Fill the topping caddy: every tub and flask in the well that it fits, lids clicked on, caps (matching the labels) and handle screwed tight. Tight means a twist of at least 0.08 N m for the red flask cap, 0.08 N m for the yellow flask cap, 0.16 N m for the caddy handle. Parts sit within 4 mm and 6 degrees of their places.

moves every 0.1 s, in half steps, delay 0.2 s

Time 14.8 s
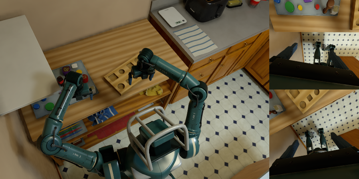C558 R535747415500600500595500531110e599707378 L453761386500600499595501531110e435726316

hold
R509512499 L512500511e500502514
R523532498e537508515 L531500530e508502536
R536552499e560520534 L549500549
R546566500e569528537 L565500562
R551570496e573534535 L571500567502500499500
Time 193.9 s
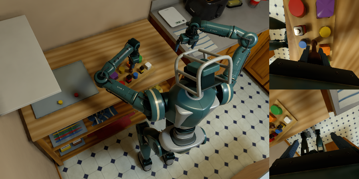C558 R609755488500600500596500529110e679698461 L525796479500600500457500590031e481754419

L500510500
L500510500
L499510498
L499500498
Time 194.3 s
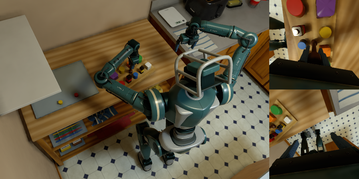C558 R609755488500600500596500529110e679698461 L525799479500600500457500590031e481755419

hold
hold
hold
hold
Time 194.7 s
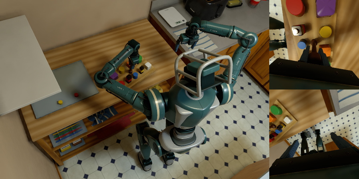C558 R609755488500600500596500529110e679698461 L525799479500600500457500591030e481755419

hold
L498500497500520500500
L498502497500558500500
L496502498501584502500
L497504499501590502500
L497504499501590502500
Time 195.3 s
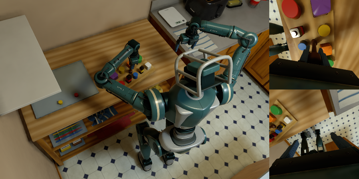C558 R609755488500600500596500529110e679698461 L525799479500600500476500597030e481755419

L497504499501592502500
L497504499501592502500
L497504499501592502500
L498502501502592499500
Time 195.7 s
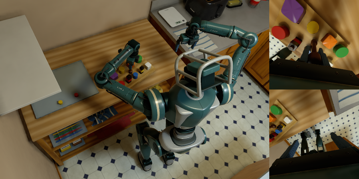C558 R609755488500600500596500529110e679698461 L525799479500600500543500590030e481757420

L498502501500594500500
L498504501502594499500
L498502501502592499500
L498502501500590500500
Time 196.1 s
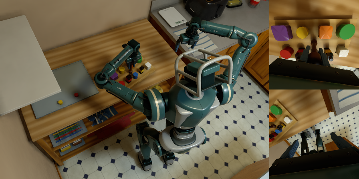C558 R609755488500600500596500529110e679698461 L525799479500600499591500541030e481758420

L498504501501592502500
L500504500503592501500
L500502500501592502500
L500502500501592502500
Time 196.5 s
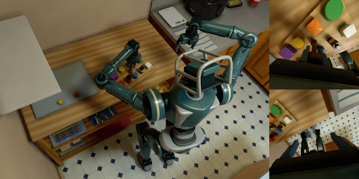C558 R609755488500600500596500529110e679698461 L525799479500600500596500473030e481759420

L500502500501592502500
L500504500501590502500
L500502500501592502500
L500502500503592501500
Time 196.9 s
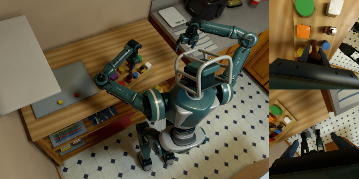C558 R609755488500600500596500529110e679698461 L525799479500600499556499417030e481759420

L500502500503590501500
L500504500503592501500
L500502500503592501500
L502502499503592501500
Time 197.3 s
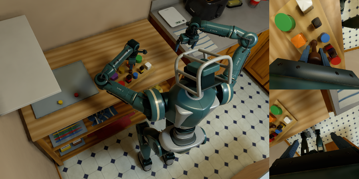C558 R609755488500600500596500529110e679698461 L525799479501600499499499400030e481760420

L502504499503592501500
L502504499504592499500
L502502499504592499500
L501502497502592499500
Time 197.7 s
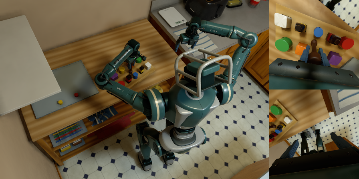C558 R609755488500600500596500529110e679698461 L525799479500600499428499430030e482761421

L501502497502592499500
L501502497502590499500
L501502497502576499500
L501502497502542499500
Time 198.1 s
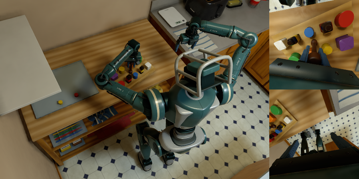C558 R609755488500600500596500529110e679698461 L525799480499600499400499493030e482761421

hold
hold
L500500500500500500500
hold
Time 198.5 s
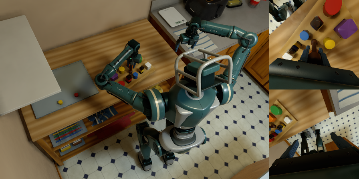C558 R609755488500600500596500529110e679698461 L525799480500600500404500528031e482762421

hold
hold
L499500498500500500510
hold
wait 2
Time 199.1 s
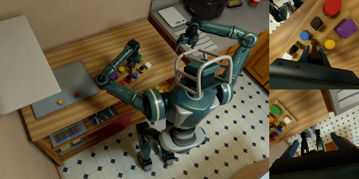C558 R609755488500600500596500529110e679698461 L525799479500600500404500528036e482762421

hold
L500500500500470500500
L500502500499426498500
L501502497499400498500
L501500497499392498500
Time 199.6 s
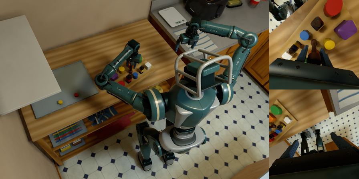C558 R609755488500600500596500529110e679698461 L525799479500600500402500519041e482762421

L500500500500390500500
L500500500500390500500e501498502
L500500500499392498500
L500500500499392498500
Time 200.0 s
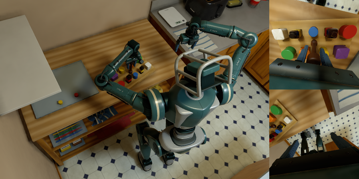C558 R609755488500600500596500529110e679698461 L525800479500600500417500444041e482763420

L500500500499392498500
L500500500500392500500e501498502
L500500500498390501500
L500500500499390498500
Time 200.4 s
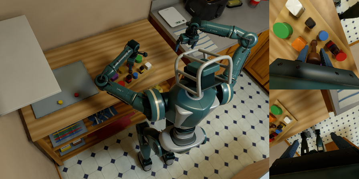C558 R609755488500600500596500529110e679698461 L525800479500600500486500401041e482763420

L501502502499390498500e501500502
L500500500499392498500
L500498500499392498500
L500500500499392498500
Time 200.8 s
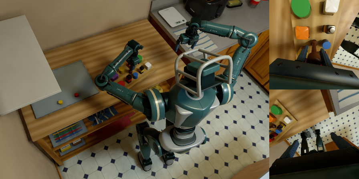C558 R609755488500600500596500529110e679698461 L525800479500600500564500423041e482763421

L500500500500392500500e501498502
L500500500500390500500
L498500501499390498500
L500502500499392498500e500490500
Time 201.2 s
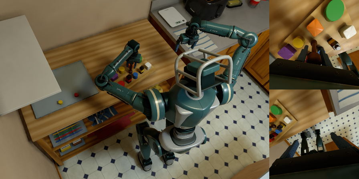C558 R609755488500600500596500529110e679698461 L525800479500600500600500494041e482764421

Re500502500 L500500500499392498500e495476496
L500498500499390498500
L500500500499390498500
L500500500500392500500
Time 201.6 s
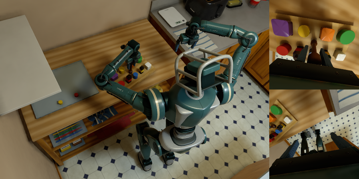C558 R609755488500600500596500529110e679698461 L525800479500600500572500570041e481761420

L500500500500392500500e501498502
L500500500499392498460
L500500500499420498500
L500502500500464500500
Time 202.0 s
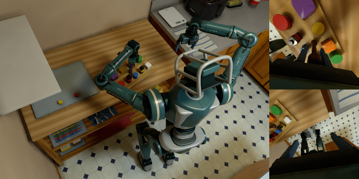C558 R609755488500600500596500529110e679698461 L525800479500600500496500600041e481761420

hold
hold
L500502500500548500500
L500502500501594502500e500498500
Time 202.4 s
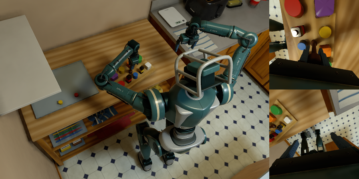C558 R609755488500600500596500529110e679698461 L525800479500600500461500592031e481761420

L500502500501608502500
L502502499501608502500
L502502499503610501500e499496498
L502502499503610501500
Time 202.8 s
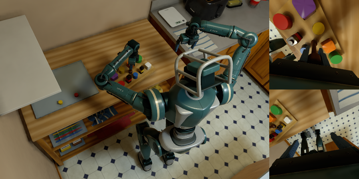C558 R609755488500600500596500529110e679698461 L525800479500600499515501599031e481761420

L502502499503610501500
L502502499503610501500
L501502497502610499500
L501502497502610499500e497496495
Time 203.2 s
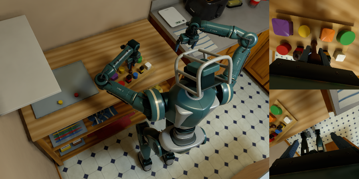C558 R609755488500600500596500529110e679699461 L525800479500600499584501555031e482761421

L501502497502610499500
L499502498502610499500
L499502498501610502500
L499502498501608502500
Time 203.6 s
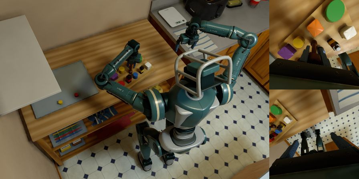C558 R609755488500600500596500529110e679699461 L525800479500600500597500475031e481761420

L499502498501610502500e497494495
L499500498503610501500
L497500499503610501500
L497500499503610501500
